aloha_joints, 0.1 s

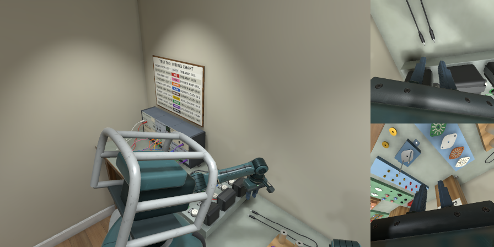R joints 73 26 -60 95 55 -102 58, 554 -120 1061, 37 -3 -93, 5 100 -1, 25. L joints 49 39 -30 72 42 -109 108, 532 404 937, -3 13 -99, -99 -16 1, 28. Torso joints 446. Base. Camera 36 -365 1779, 19 88 -44, 98 -22 -2
[0.858, 0.680, -0.523, 1.265, 0.736, -1.899, 1.877, 0.25, 1.269, 0.459, -1.054, 1.650, 0.961, -1.780, 1.018, 0.22, 0.446, 0.000, 0.000, 0.000]

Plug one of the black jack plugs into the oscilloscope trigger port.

[0.861, 0.638, -0.525, 1.222, 0.730, -1.889, 2.036, 0.25, 1.269, 0.459, -1.054, 1.650, 0.961, -1.779, 1.017, 0.22, 0.446, 0.000, 0.000, 0.000]
